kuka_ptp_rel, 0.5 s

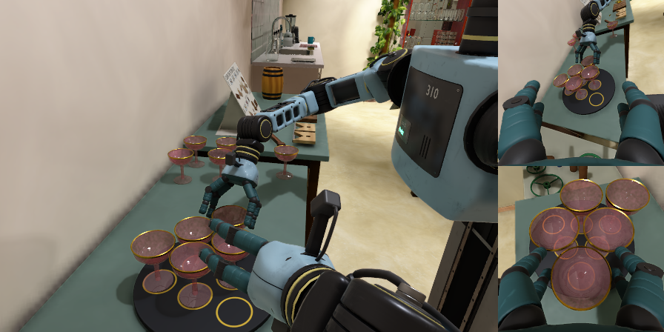R joints 53 54 -72 113 78 -47 71, 462 -65 121, 23 63 -75, 94 -34 0, 96, tips 19 -56 131, 19 56 131, -19 54 132, -19 -53 132. L joints -14 37 34 127 -73 87 -165, 378 245 275, 32 -86 -40, -91 -17 -38, 112, tips 19 66 131, 19 -66 131, -19 -66 131, -19 66 131. Torso joints 690. Base. Camera 377 568 544, 6 -90 -42, -100 -7 2

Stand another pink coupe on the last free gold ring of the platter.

R: PTP_REL {A1 1.32, A2 1.08, A3 1.22, A4 1.78, A5 1.30, A6 -1.82, A7 0.91}
R: GRIP(95.9)
R: SET_ring({ring_x 0.0, ring_y -1.0, ring_z -0.3})
